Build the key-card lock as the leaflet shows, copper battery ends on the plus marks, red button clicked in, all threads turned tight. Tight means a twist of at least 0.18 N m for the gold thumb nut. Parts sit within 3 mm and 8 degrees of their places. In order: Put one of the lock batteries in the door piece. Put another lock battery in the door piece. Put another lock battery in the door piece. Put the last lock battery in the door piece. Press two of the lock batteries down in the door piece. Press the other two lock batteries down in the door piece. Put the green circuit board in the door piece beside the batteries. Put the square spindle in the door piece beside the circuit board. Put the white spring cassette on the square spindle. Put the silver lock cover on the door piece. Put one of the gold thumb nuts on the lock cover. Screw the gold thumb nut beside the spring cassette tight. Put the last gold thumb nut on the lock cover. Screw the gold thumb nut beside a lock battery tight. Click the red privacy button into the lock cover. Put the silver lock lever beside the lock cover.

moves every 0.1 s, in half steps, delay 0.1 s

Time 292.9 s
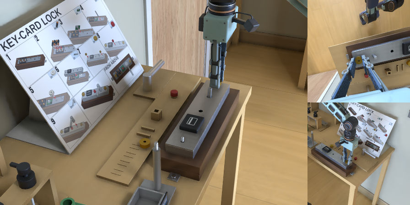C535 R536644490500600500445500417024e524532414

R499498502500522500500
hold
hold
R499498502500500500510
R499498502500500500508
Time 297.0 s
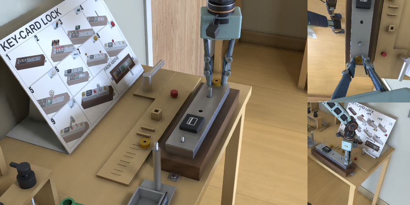C535 R535643490500600500400500509025e568512436

R500500500500606500500
R498500499500614500500
R498500499501614498500e459502481
R498500499501616498500
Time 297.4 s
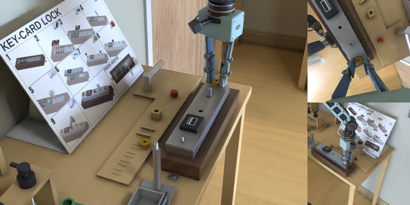C535 R535643490500600500436500576025e561513432

R497500500500618500490
R499500502500618500500
R500500500501618498500
R500500500501616498500
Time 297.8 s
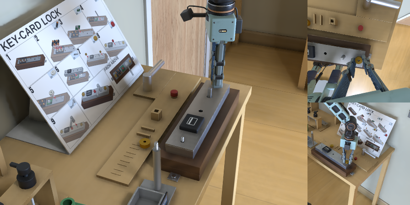C535 R535644490500600500520500598024e554514428

R500500500501614498500e459512478
R500500500501618498500
R500500500501618498500
R500500500501614498500
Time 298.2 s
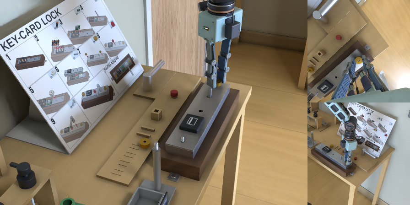C535 R535644490500600500589500546024e546516424

R500500500501616498500
R500500500501618498500
R500500500501618498500
R500500500500614497500e458526479
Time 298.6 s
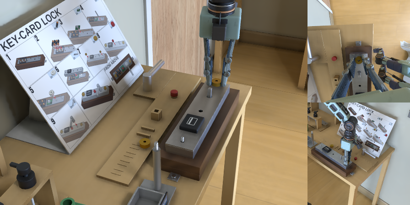C535 R535644490500600500592500461024e539520421

R499500502500618497500
R499500502501616498500
R499500502500618500500
R499500502500616500500e464530481
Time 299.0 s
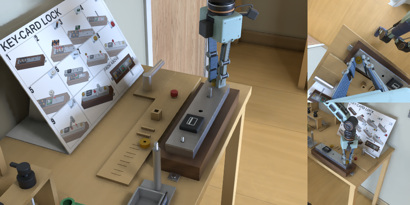C535 R536644490500600499529500404024e531526417

R499498502501618498500
R499498502501614498500
R499498502501590498500
R499498502501542498500
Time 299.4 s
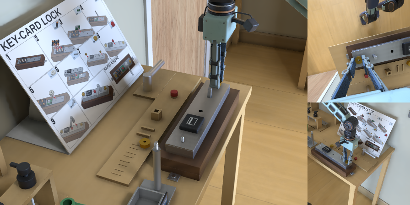C535 R536644490500600499445499416024e524532414

hold
R499498502502500501500
hold
hold
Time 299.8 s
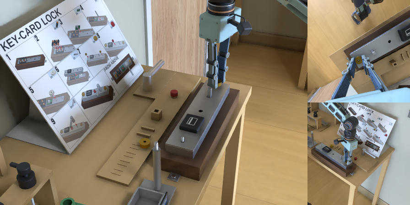C535 R536644490500600500436500423024e524532413

R499498502500498500510
R499498502500498500508
hold
hold
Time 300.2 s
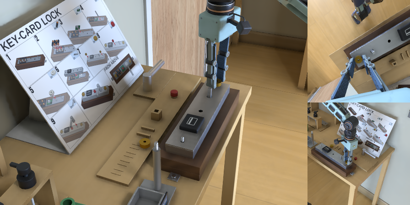C535 R535644490500600500437500423032e524532414

R501502498500474500500
R501502498500428500500
R502500501500396500500e524476511
R500500500500386500500
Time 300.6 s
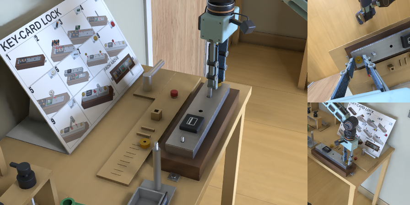C535 R535644490500600500468500405032e527529415

R500500500500388500500
R500500500500386500500
R500500500500384500500
R500500500498386499500
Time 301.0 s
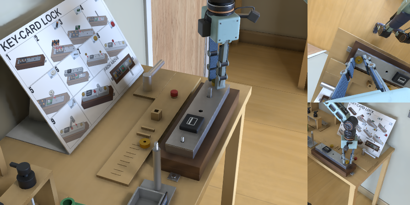C535 R535644490500600500552500414032e534523418

R500500500498388499500e530482516
R500500500499386502500
R501500498499388502500
R502498501500386500500
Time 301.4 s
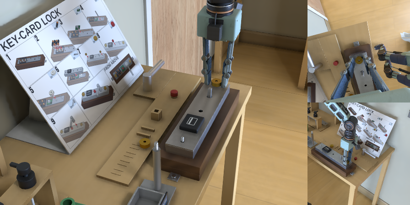C535 R535644490500600500599500484032e542518422

R500500500500386500500
R500500500498386499500e528488517
R500500500498388499500
R500500500499388502500
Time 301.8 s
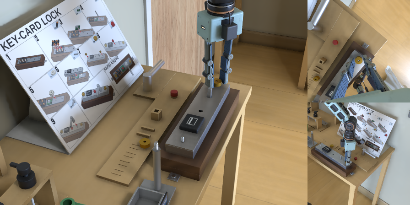C535 R535644490501600500576499565032e549515426

R500500500499388502500
R500500500500388500500
R500500500500386500500
R501500498500384500500
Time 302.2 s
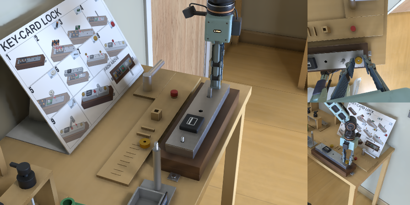C535 R535644490500600501501499600032e557513430

R500500500499384502500e529498515
R500500500497388500500
R500500500498386499500
R500500500500386500500
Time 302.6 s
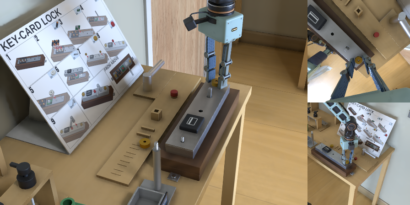C535 R535644490500600500424500565032e563513434

R500500500499404502500
R500500500499438502500
R500500500500466500485
hold
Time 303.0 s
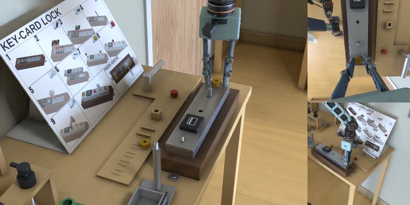C535 R535644490500600500400500510032e568513436

hold
hold
hold
hold
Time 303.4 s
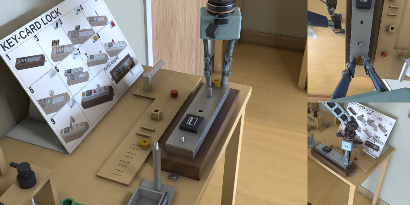C535 R535644490500600500400500507025e568513436

R500500500500526500500
R500500500500574500500
R500500500502606501500
R500500500503616500500
